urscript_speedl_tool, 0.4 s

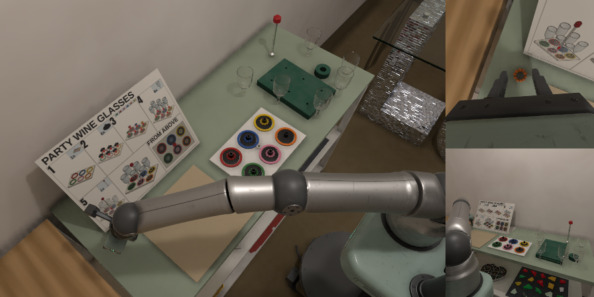R -310 926 283, -42 90 11, 24 0 97, 46. Camera 976, -1 85 53, 100 1 0

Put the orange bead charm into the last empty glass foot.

speedl(in_tool([-0.003, -0.002, 0.013, 0.00, 0.00, 0.00]), a=5)
rq_move(147)
